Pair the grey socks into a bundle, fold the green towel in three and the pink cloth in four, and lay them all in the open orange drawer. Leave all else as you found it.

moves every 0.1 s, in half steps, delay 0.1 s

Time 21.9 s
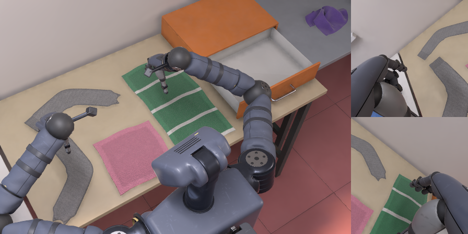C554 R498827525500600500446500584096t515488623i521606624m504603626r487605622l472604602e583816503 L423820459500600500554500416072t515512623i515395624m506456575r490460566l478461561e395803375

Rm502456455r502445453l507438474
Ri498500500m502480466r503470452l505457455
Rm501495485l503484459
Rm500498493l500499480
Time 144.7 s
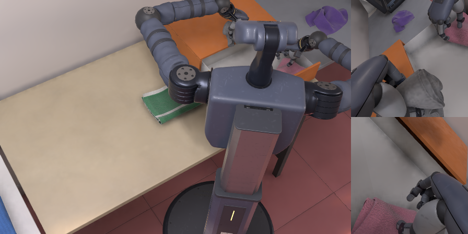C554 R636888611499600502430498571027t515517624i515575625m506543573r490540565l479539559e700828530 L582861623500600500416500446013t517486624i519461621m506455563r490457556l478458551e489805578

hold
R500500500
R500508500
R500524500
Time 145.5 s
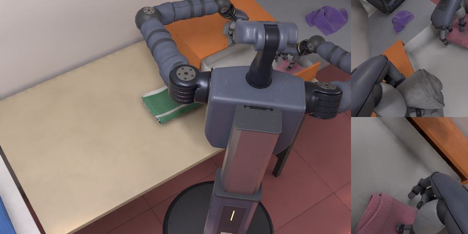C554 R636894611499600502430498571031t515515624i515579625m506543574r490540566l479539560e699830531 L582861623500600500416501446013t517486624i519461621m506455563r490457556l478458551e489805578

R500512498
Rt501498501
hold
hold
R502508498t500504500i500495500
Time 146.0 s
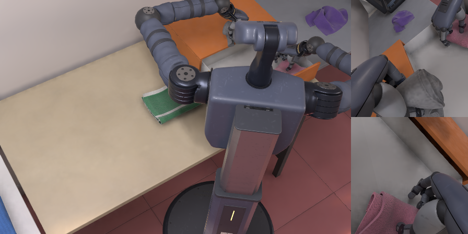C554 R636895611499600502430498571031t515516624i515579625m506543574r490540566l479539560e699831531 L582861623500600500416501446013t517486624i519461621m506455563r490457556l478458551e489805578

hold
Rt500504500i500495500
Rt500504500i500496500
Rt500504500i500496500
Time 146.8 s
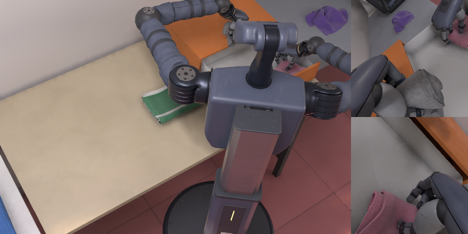C554 R636895611499600502430498571022t514519624i515570625m506543574r490540566l479539560e699831531 L582861623500600500416501446013t517486624i519461621m506455563r490457556l478458551e489805578

Rt501500500i500496500
Ri500496500
Ri500495500
Ri500495500
R500508498i500495500
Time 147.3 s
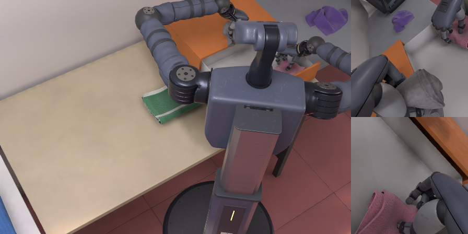C554 R636895611499600502430498571020t515520624i515566625m506543574r490540566l479539560e699831531 L582861623500600500416501446013t517486624i519461621m506455563r490457556l478458551e489805578

Ri500494500
Ri501494500
Ri501493499
Ri501492499
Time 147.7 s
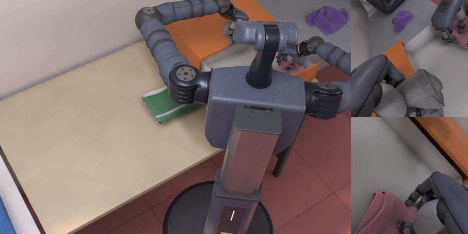C554 R636895611499600502430498571017t515519624i515560626m506543574r490540566l479539560e699831531 L582861623500600500416501446013t517486624i519461621m506455563r490457556l478458551e488805578

hold
Ri501494499
Ri501494499
R500510498i501494499
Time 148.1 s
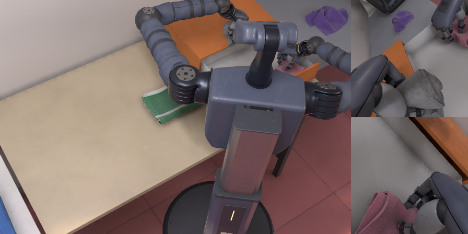C554 R636895611499600502430498571015t515519624i516555626m506543574r490540566l479539560e699831531 L582861623500600500416501446013t517486624i519461621m506455563r490457556l478458551e488805578

Ri501494499
Ri501494498
R502508498t501508499i501493498
Rt502519496i503483493m500500498r500500498l500500498
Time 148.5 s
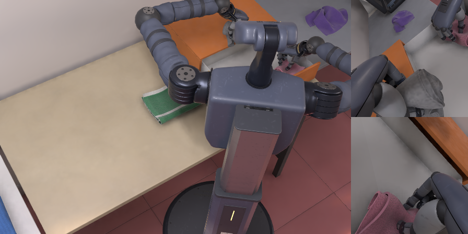C554 R636895611499600502430498571014t515519624i517552626m506543574r490540566l479539560e699831531 L582861623500600500416501446013t517486624i519461621m506455563r490457556l478458551e489805578

Rt503530492i505473487m500500497r500500497
Rt503532490i506471484m500500497l501500497
Rt503530491m500500497r500500497
Rt503531490i506472484m500500497r500500497l501501497
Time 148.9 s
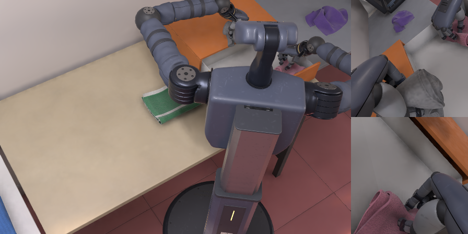C554 R637895611499600502430498571007t516524624i517548624m506544571r490540563l479539558e699831531 L582861623500600500416501446013t517486624i519461621m506455563r490457556l478458551e489805578

Rm500500497r500500497
Rt502532490i506471483m500500497r500500497l500500498
R500508498t502533489m500500497r500500497l500500498
R500502498m500500497l500500498
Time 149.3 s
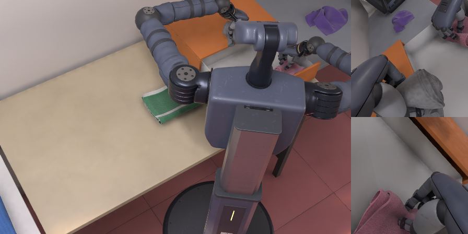C554 R637895611499600502430498571005t516525624i517548625m506544568r490540560l479540555e699831531 L582861623500600500416501446013t517486624i519461621m506455563r490457556l478458551e489805578

R498486500500504502500m500500497r500501498l500501498
R496470502503508506500t503532489
R495454507507512507500m500501498l500501499
R493448509509514507500r499501499l500501499
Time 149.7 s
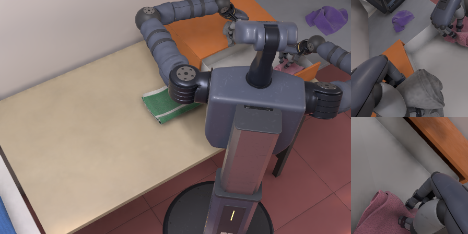C554 R636892611498600502432497573004t515527624i517548625m506544564r491541557l479541552e700830530 L582861623500600500416500446013t517486624i519461621m506455563r490457556l478458551e489806578

R491452511509514507500m500501499
R491464511509514507500r499501499
R493474511507512505500r500502499
R497484506504508504500
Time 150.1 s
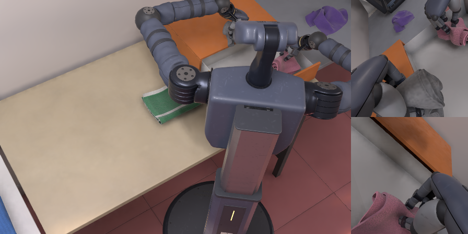C554 R634883614493599509440488579004t515527624i517548625m506545563r490541557l478542551e701828528 L582861623500600500416501446013t517486624i519461621m506455563r490457556l478458551e488805578

R498492502
hold
hold
R497510506502502500500
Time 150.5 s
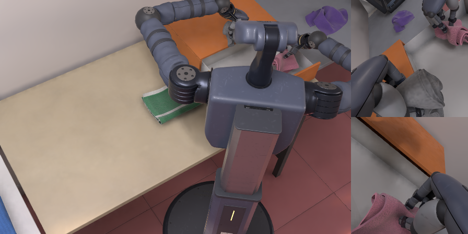C554 R634880615492599512444486581004t515527624i517548625m506545563r490543556l478542551e702828528 L582861623500600500416501446013t517486624i519461621m506455563r490457556l478458551e489805578

R493522511502504502500
R492532515502504502500
R492536517502504502500
R495540511502504502500t504531489
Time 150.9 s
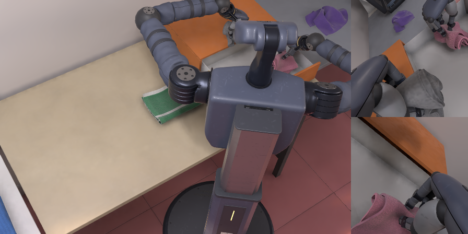C554 R633885617492599513445485582004t514527624i517549625m506545563r490543556l478542551e700831529 L582861623500600500416501446013t517486624i519461621m506455563r490457556l478458551e488805578

R502540498504502502500
R509530487
R514518478
R512510479
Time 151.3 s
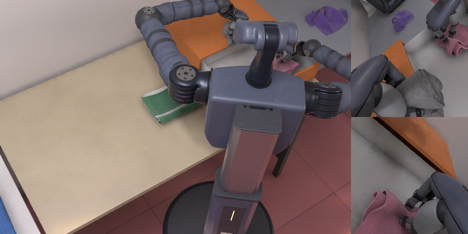C554 R633893617491599515447483583004t514528624i517549625m506545563r490543556l478542551e699835529 L582861623500600500416501446013t517486624i519461621m506455563r490457556l478458551e489805578

R510508483
R505502491
hold
hold
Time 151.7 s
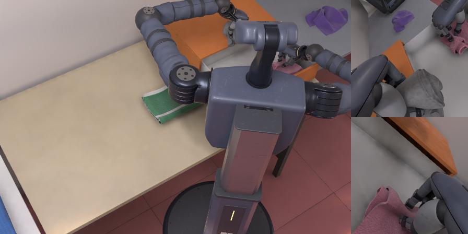C554 R635894614491598515447483583004t514528624i517549625m506545563r490543556l478542551e701834525 L582861623500600500416501446013t517486624i519461621m506455563r490457556l478458551e489805578

Rt504529490i506470483
R500498500t502518495i502485492m500500503r500499502l500500501
R500494500t501495501i499515502m500499506r500499504l501498505
R500492500t500478500i497532501m500497509r500497507
R500494500t500475500i496537499m500499508r500498507l501498506
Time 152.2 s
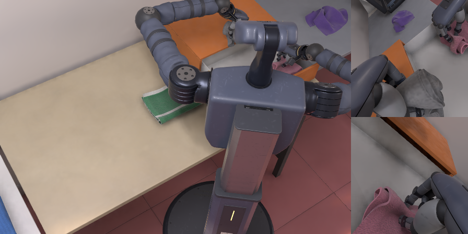C554 R635893614491598515447483583009t515526624i519557626m506544567r490542559l479540554e701834525 L582861623500600500416500446013t517486624i519461621m506455563r490457556l478458551e489805578

R500496500t500479499i496529497m500500506r500499505l500499504
Rt500488499i499513498r500500502
R502498500i499503500r500500502
Rt500499500i500499501l500500501
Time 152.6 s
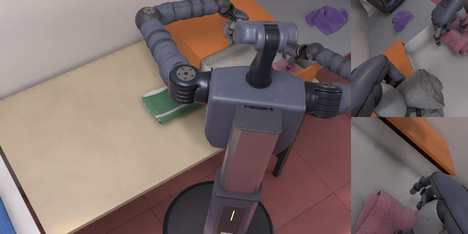C554 R635892614491598515447483583050t515502624i515591625m506543574r490540565l478539559e701834525 L582861623500600500416501446013t517486624i519461621m506455563r490457556l478458551e489805578

Rt500502501
Rt500503501
R500488498 L512500503
R504462496e510478499 L537498506
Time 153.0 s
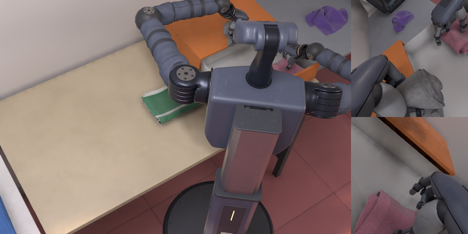C554 R635892614491598515447483583048t515503625i515590626m506543575r490540566l478539560e701834525 L582861623500600500416501446013t517486624i519461621m506455563r490457556l478458551e489805578

R517438488498500498500e519462492 L564498511500502502500
R539430474492500497500 L586496515
R558430460489500495500 L598496518
R567434451487500493500 L602498517
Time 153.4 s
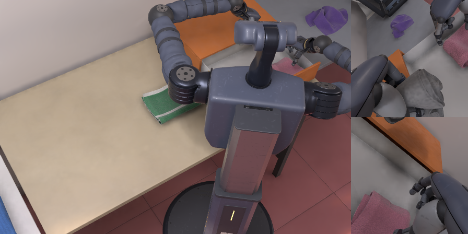C554 R641879610493599511447486584047t515504625i515590626m506543575r490540566l478539560e705827523 L597861626500600500416500446013t517486624i519461621m506455563r490457556l478458551e500806582

R567442451487500491500 L602504517
R560450457489498493500 L598514518e607506505
R551460464489498495500 L582536515
R539470474491500495500 L553568510502502500500
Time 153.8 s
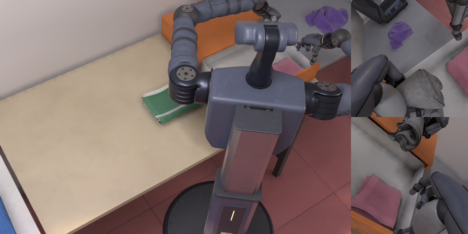C554 R655867599498600504446496584047t515504625i515589626m506543575r490540566l478539560e711817512 L619863630499600500416500447013t517486624i519461621m506455563r490457556l478458551e523807585

R524480481 L525596505
R509490491498500498500 L506604503
L498598502
L498586500e515544488
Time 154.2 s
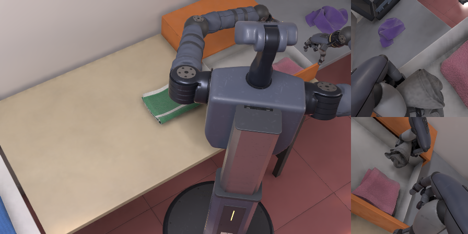C554 R659864596500600500446500584047t515504625i515590626m506543575r490540566l478539560e713814507 L624882631499600500415500447013t517486624i519461621m506455563r490457556l478458551e533818583

L500570500e515534488
L500552500e513528491
L500536500e507520491
L498516500e504508498
